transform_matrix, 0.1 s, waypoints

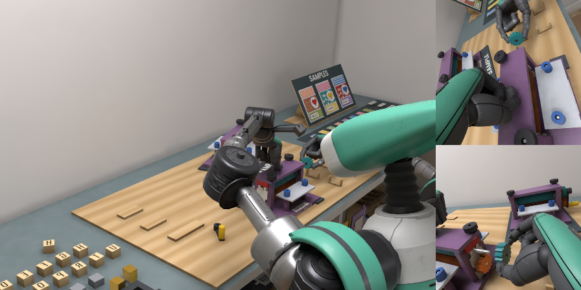R 671 -334 909, -7 83 -56, 93 26 26, 16, tips 15 26 124, 16 69 125, 6 45 62, -10 43 56, -22 42 51. L 634 -151 928, -1 0 -100, -57 82 1, 0, tips 34 -65 102, 21 -42 64, 6 -40 64, -10 -37 58, -22 -37 54. Base. Camera -420 806 1566, 75 -55 -37, -58 -81 2
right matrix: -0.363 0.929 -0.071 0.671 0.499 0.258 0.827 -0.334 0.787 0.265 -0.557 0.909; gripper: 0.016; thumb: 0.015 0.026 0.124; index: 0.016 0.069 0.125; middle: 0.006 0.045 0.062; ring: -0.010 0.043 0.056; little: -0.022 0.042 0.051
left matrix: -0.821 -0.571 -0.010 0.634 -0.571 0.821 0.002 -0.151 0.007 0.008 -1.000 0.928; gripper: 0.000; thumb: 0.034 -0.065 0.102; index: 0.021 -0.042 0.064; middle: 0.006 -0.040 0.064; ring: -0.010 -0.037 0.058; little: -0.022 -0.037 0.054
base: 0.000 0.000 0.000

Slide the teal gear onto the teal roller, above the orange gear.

right matrix: -0.349 0.934 -0.071 0.669 0.497 0.249 0.831 -0.325 0.794 0.255 -0.552 0.907; gripper: 0.000; thumb: 0.016 0.040 0.121; index: 0.018 0.054 0.122; ring: -0.010 0.042 0.056; little: -0.021 0.042 0.051
left matrix: -0.820 -0.572 -0.006 0.634 -0.572 0.820 0.000 -0.151 0.005 0.003 -1.000 0.922; thumb: 0.035 -0.064 0.103; middle: 0.006 -0.040 0.063; ring: -0.010 -0.038 0.058
base: 0.000 0.000 0.001
